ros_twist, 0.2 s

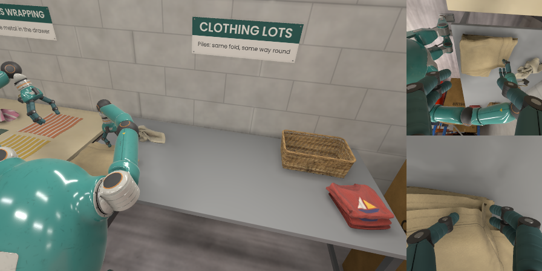R 576 103 67, 0 -11 -99, 18 -98 10, 52, tips 0 -35 145, 12 34 147, -12 34 147. L 399 300 300, 1 -50 -87, 100 1 0, 79, tips 0 49 145, 12 -47 146, -12 -48 146. Base. Camera -400 -606 828, 83 18 -52, 23 -97 4

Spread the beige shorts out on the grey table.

right_twist: {linear: {x: -0.001, y: 0.005, z: -0.013}, angular: {x: -0.03, y: 0.04, z: 0.01}}
right_gripper: {position: 0.053}
right_thumb: {thumb_x: 0.000, thumb_y: 0.000, thumb_z: 0.000}
right_index: {index_x: 0.000, index_y: 0.000, index_z: 0.000}
right_middle: {middle_x: 0.000, middle_y: 0.000, middle_z: 0.000}
left_twist: {linear: {x: 0.000, y: 0.000, z: 0.000}, angular: {x: 0.00, y: 0.00, z: 0.00}}
left_gripper: {position: 0.079}
left_thumb: {thumb_x: 0.000, thumb_y: 0.000, thumb_z: 0.000}
left_index: {index_x: 0.000, index_y: 0.000, index_z: 0.000}
left_middle: {middle_x: 0.000, middle_y: 0.000, middle_z: 0.000}
cmd_vel: {linear: {x: 0.000, y: 0.000}, angular: {z: 0.00}}
